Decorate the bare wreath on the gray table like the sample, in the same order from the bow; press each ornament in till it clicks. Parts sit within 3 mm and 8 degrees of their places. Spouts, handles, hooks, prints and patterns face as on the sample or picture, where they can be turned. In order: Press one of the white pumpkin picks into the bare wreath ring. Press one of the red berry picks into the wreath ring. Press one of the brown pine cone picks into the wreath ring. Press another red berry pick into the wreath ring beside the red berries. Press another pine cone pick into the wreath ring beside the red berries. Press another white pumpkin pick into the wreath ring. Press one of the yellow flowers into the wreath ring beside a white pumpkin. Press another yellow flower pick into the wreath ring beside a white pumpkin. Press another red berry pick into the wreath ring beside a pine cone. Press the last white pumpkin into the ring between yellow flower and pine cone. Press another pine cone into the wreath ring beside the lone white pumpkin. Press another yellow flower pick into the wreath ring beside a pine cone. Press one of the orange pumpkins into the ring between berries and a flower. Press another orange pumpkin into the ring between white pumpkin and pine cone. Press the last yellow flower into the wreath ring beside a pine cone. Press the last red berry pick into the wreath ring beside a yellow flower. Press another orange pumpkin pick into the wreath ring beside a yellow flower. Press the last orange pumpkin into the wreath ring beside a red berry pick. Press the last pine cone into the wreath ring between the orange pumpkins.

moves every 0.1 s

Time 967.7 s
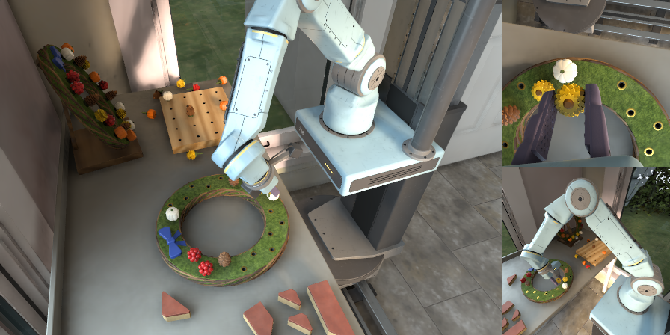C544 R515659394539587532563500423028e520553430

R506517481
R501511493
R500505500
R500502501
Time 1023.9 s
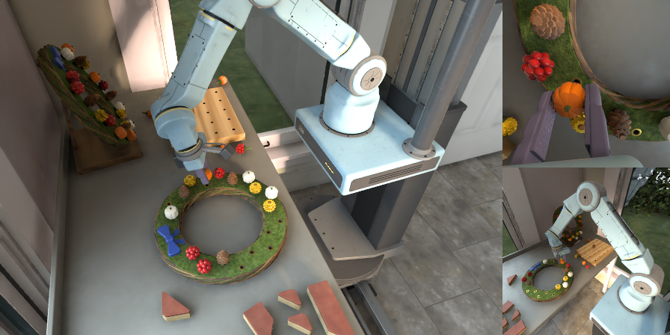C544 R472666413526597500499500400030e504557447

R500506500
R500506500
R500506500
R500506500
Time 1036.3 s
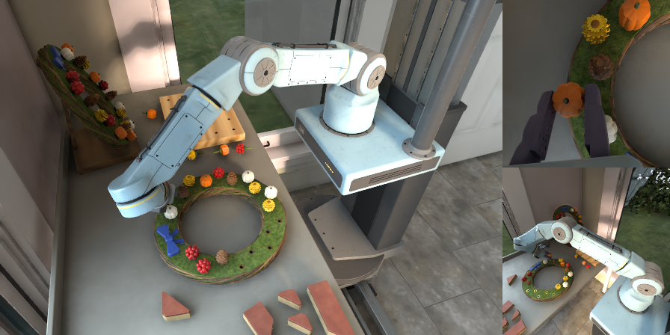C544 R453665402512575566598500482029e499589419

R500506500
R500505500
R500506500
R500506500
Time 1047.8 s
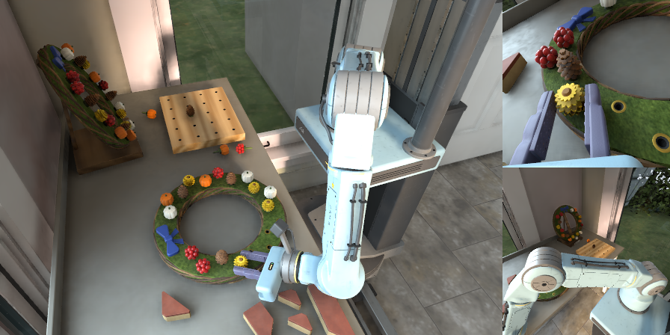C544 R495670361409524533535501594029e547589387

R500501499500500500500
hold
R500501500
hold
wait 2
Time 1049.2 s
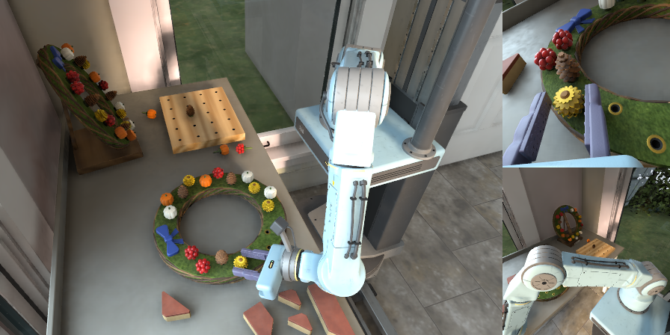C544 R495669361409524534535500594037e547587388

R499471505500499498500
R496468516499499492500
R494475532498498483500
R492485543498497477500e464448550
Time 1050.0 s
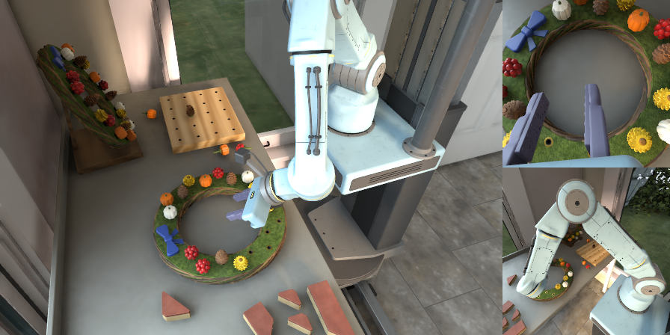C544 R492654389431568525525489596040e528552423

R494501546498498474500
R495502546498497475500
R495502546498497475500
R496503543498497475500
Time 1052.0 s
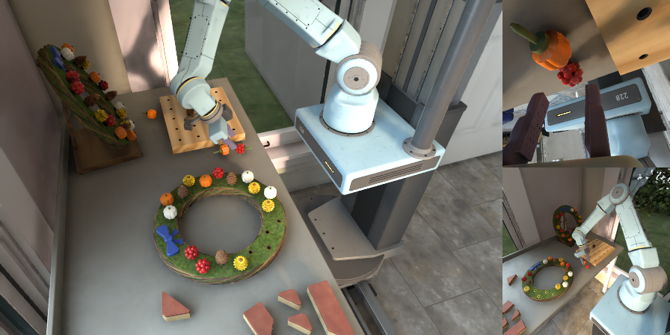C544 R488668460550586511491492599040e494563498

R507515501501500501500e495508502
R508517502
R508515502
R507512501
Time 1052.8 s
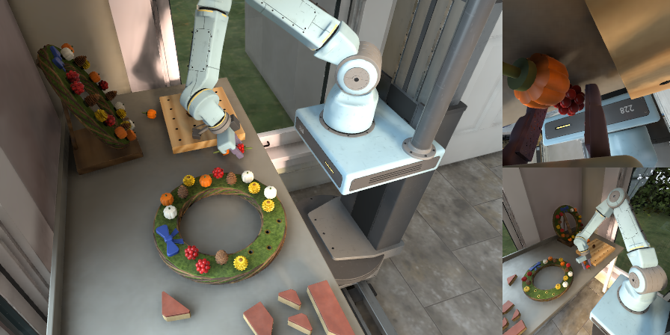C544 R493677461550586512491491599040e490568498

R500500499
R500500500500500501461
hold
R500500500500500500500
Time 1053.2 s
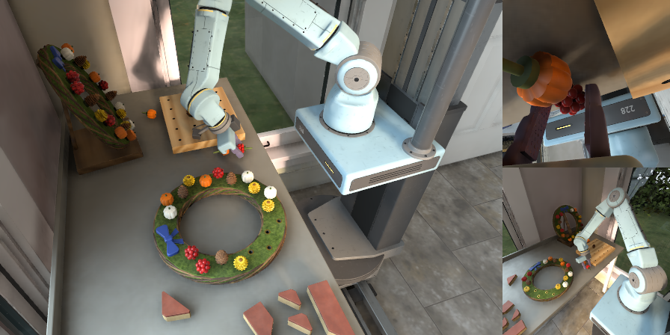C544 R493677460549586512491491599036e490568498

hold
hold
hold
hold
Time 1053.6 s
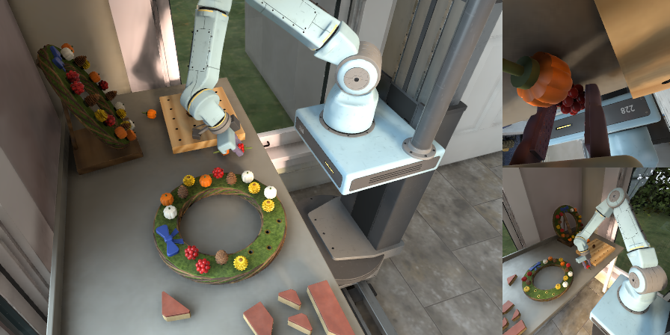C544 R493677460549586512491491599029e490568498

hold
R500496500
R500490499
R501478497500500501500
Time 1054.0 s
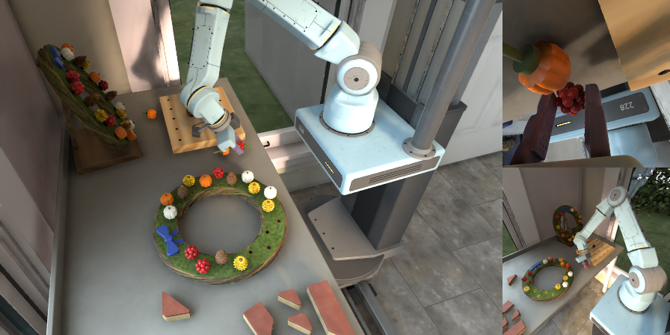C544 R493674460549586512491491599029e491566498

R501469492499500504500
R502468478497498511500
R503474464495496518500
R503480456494496521500
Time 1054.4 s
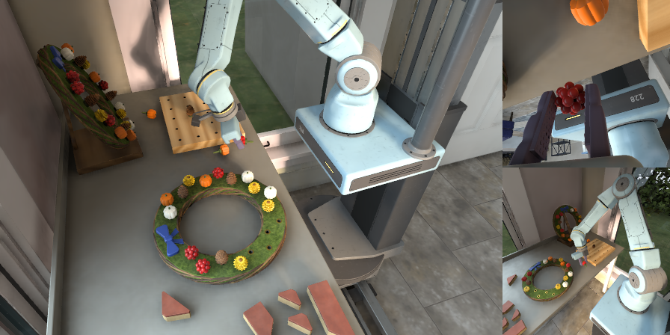C544 R493662449530595509489494599029e501553493

R503484453494496523500
R502487452493496523500
R502490453493496523500
R502492456494496522500
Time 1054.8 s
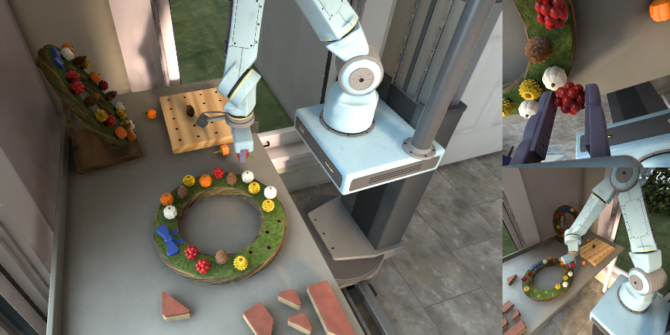C544 R494657431501600502485498599029e512542477

R502493459495496520500
R501494462495497519500
R502495464495497518500
R502495463495497518500e522496464
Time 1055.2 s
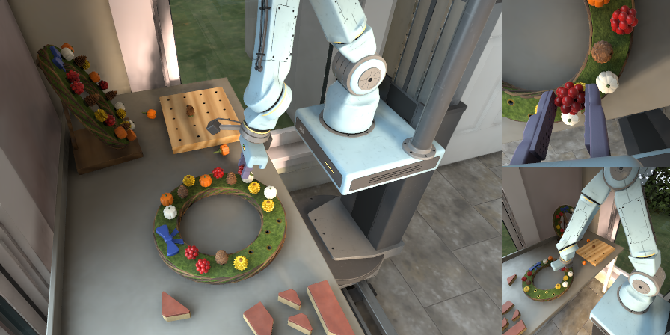C544 R495654414473596494480500598029e524537459

R502496464495497518500e514501468
R502497465494497518500
R502497462494497518500
R502498458494496520500
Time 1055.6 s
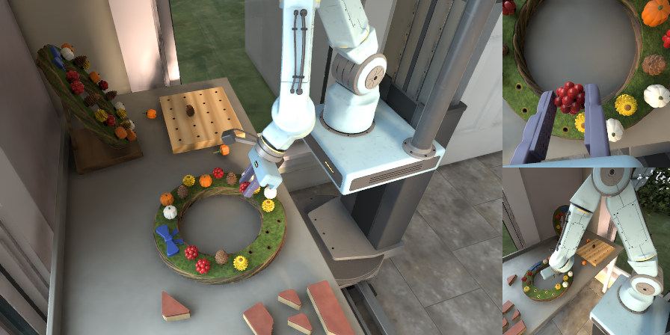C544 R496653398449585486475502597029e529539445

R503500454494496523500
R505504451493496524500
R505508452493496523500
R504514461494496519500
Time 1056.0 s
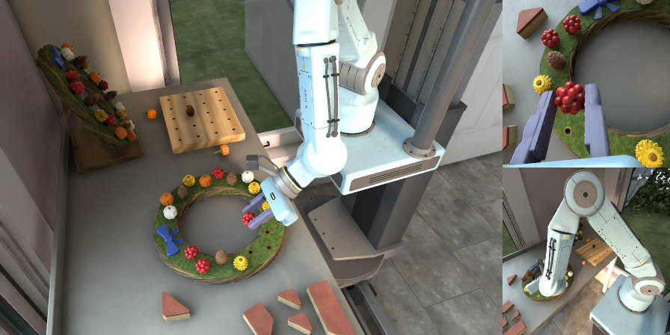C544 R498656375424559474468501595029e530549424

R503518473496497514500
R501516485498499508500
R500511494
R499505500500500501500
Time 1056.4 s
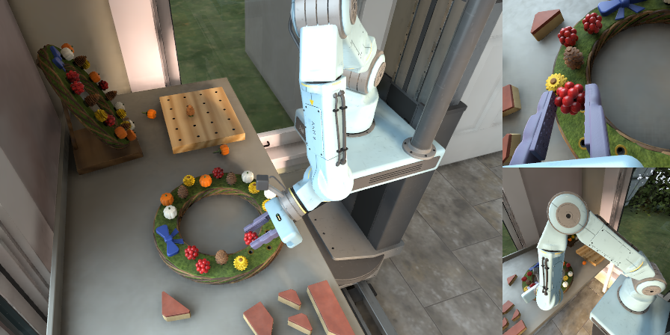C544 R498661369418550471466500594029e532559412

hold
hold
hold
R500502500
R501504500
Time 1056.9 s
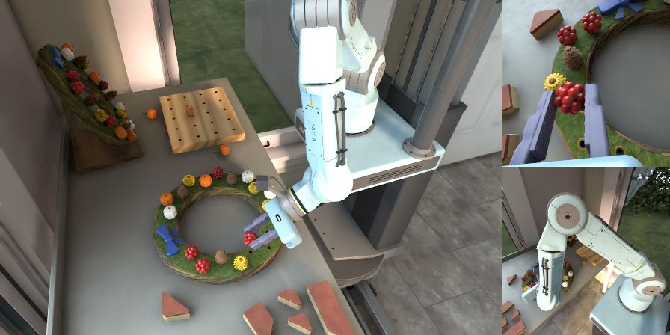C544 R498662369418550471466500594029e532560412

R501505501
R501505501
R500505500
R500506499
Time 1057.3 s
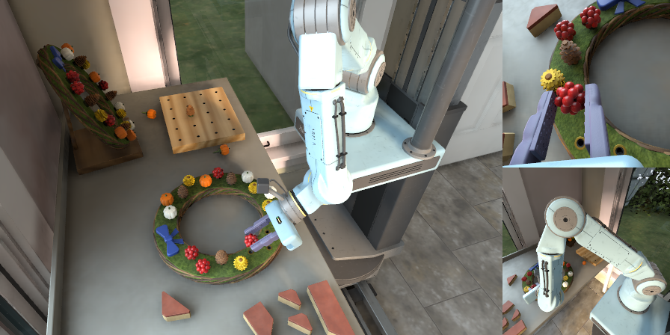C544 R499664370418550471466500594029e531561410

R500506500
R500506500
R500505500
R500506500
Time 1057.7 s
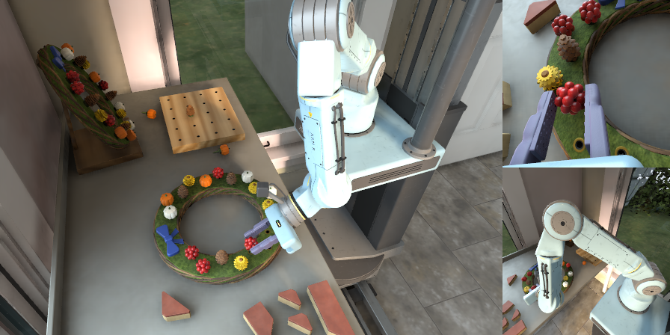C544 R499667369418550471466500594029e531564409

R500506500
R500505500
R500505500
R500506500
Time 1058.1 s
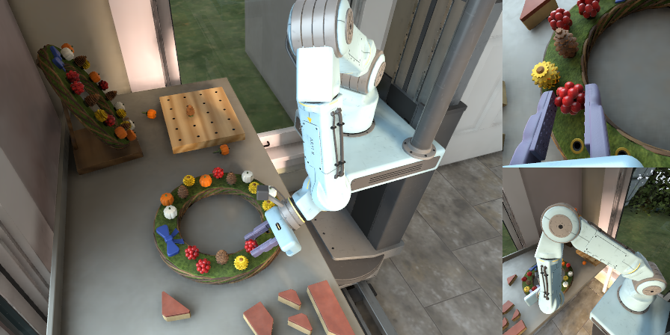C544 R499669369418550471466500594029e531566407

R500506500
R500506500e495506499
R500508500
R500510500
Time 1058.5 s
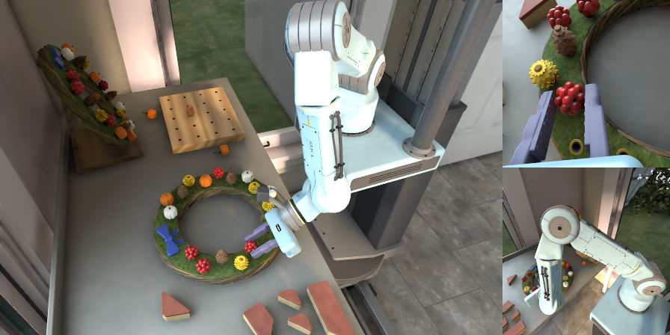C544 R499670369418549471466500594029e530567407

R500501499500500500500
R500501500501500499500
hold
hold
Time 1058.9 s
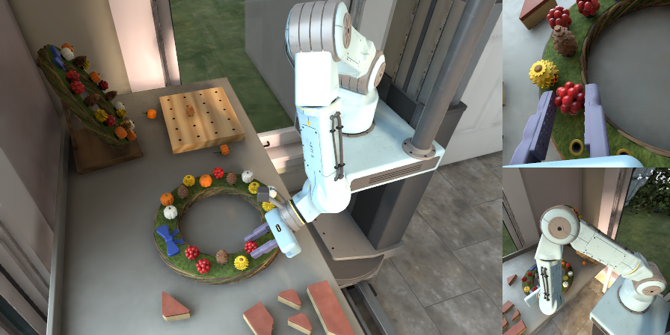C544 R499670369418549471467500594029e530567407

hold
hold
R500501500501500499510
R500501501501500499507
hold
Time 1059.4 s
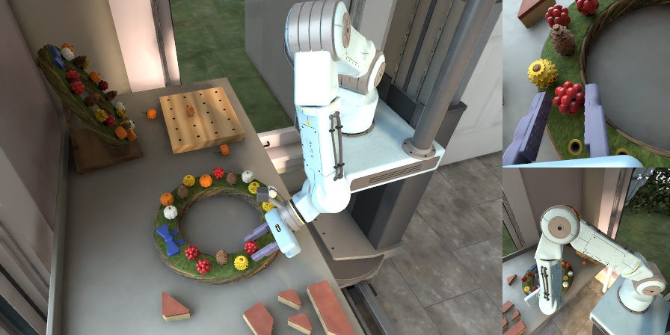C544 R499670370418550471467500594037e530567407

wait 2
R499499501
R499498502
R499496502500500500503
R500493501
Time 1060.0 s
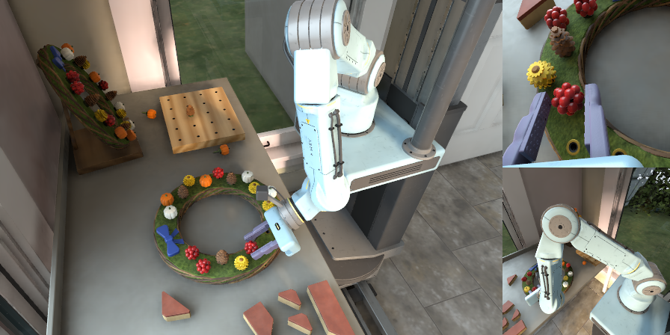C544 R498670370418550471467500594037e530566408

R500483502499502499500
R499472506497505498500
R497473517491513496500
R494482529485523494500
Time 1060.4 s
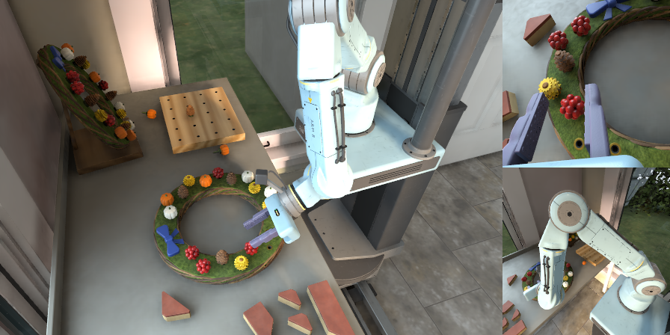C544 R498660374417551476476507597040e531557415

R492490534481528493500
R493494536481529492500
R493496537480530492500e482493522
R493498536481530492500e480495524
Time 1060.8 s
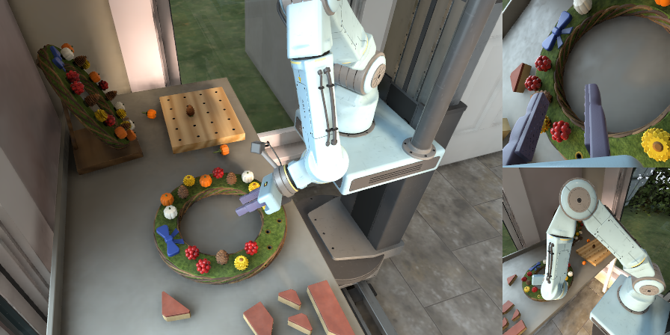C544 R495656389417556497521535591040e525553423

R493500536481530492500
R495500535481529492500
R495501536480530492500
R494501535481530492500
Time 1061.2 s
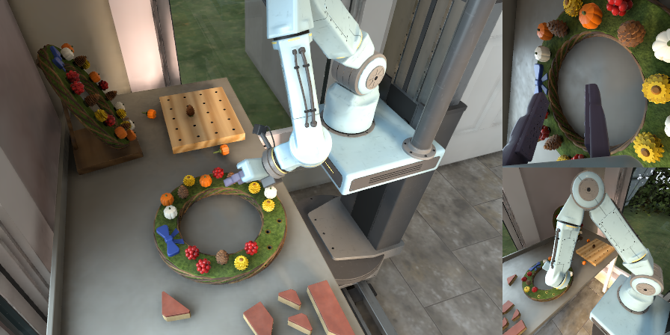C544 R493656405428568514561553558040e518550436

R494502534481530492500
R495503534480529492500e482495541
R495504534481529492500e483496544
R495504534481530492500e487496546
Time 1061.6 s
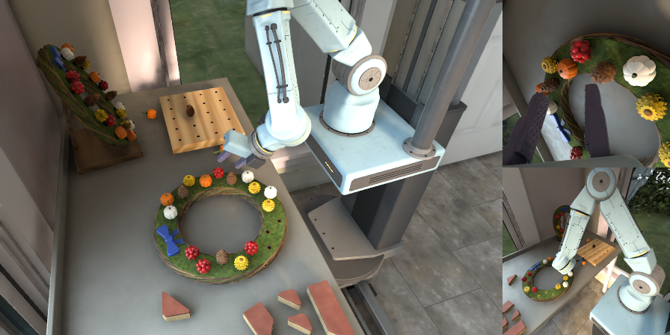C544 R490657420445581521583555508040e510548454

R496504533481529492500e490496548
R495505534480530492500
R494506532480529492500
R495507531480529492500
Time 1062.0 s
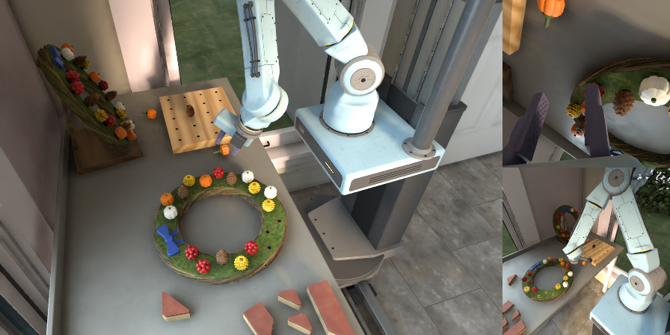C544 R488659434464592515581539456040e507547475

R495508532481530492500
R494510531481529492500e496509555
R494513527482527492500e495514554
R494516525484524493500e494518548
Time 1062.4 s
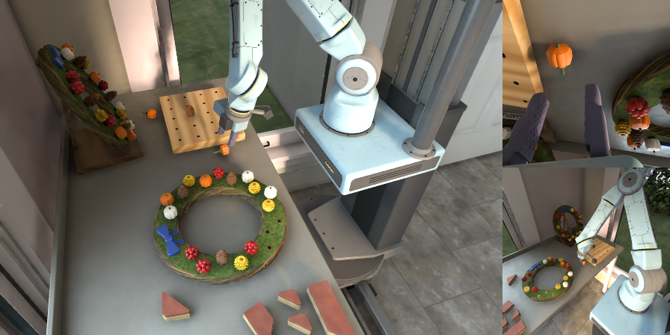C544 R486663447479598500555512417040e505550498

R496515517489517496500
R498511509494508498500
R499507502
R499503501500501500500
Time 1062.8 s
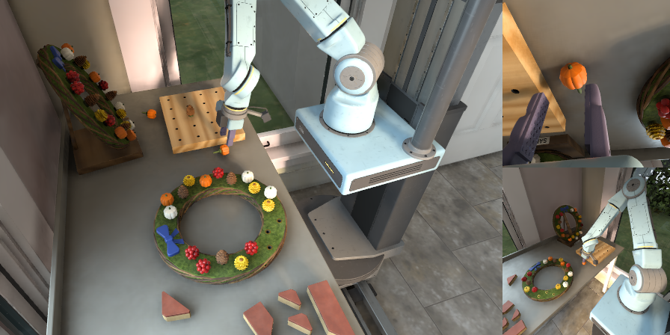C544 R485668452483598492541500409040e503556508

R500500500
hold
hold
R499506498
